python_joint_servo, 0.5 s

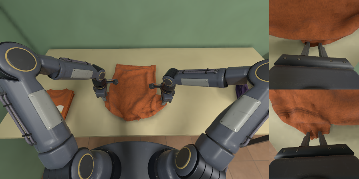R joints 28 44 43 112 -62 57 -37, 424 -178 26, -1 0 -100, 100 1 -1, 29. L joints 4 38 10 105 -39 45 -57, 455 189 25, 0 0 -100, -100 -1 0, 30. Torso joints 477. Base. Head 0 54. Camera 46 0 680, 58 0 -81, 0 -100 0
right.servo_j([0.491, 0.765, 0.750, 1.955, -1.085, 1.001, -0.646])
right.gripper.move(0.029)
left.servo_j([0.078, 0.669, 0.167, 1.841, -0.674, 0.782, -0.990])
left.gripper.move(0.030)
torso.move(0.477)
base.move(0.000, 0.000, 0.000)
head.move(-0.002, 0.949)

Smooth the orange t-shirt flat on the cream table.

right.servo_j([0.499, 0.779, 0.752, 1.964, -1.115, 0.992, -0.626])
left.servo_j([0.077, 0.681, 0.161, 1.842, -0.683, 0.768, -0.983])
head.move(-0.002, 0.947)
